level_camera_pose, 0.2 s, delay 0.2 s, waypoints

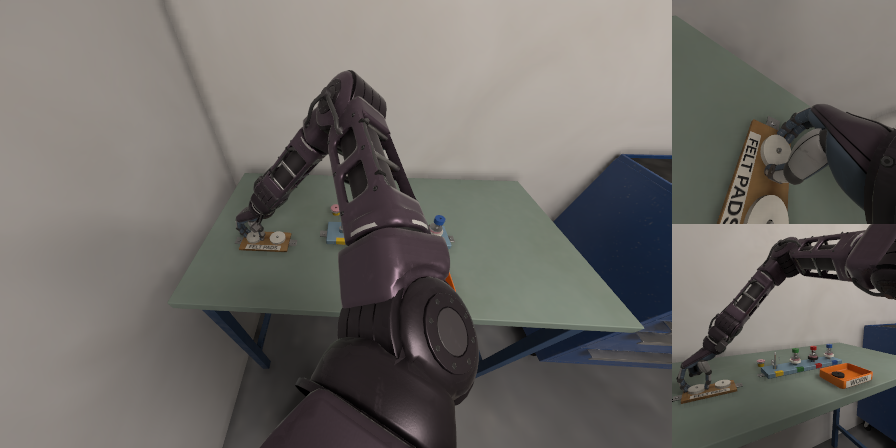R -244 501 436, 0 100 0, -94 0 35, 38, tips 13 13 104, 20 64 105, 5 64 105, -8 34 52, -18 33 47. Base. Head -61 46. Camera 1371, 0 72 69, 100 0 0
R439625359500600500406500535038t500500500i500500500m500500500r500500500l500500500 B500500500 E500500

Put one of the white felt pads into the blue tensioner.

R439618359500600500406500535025t501506499i500498499m500498500r500500498l500501498
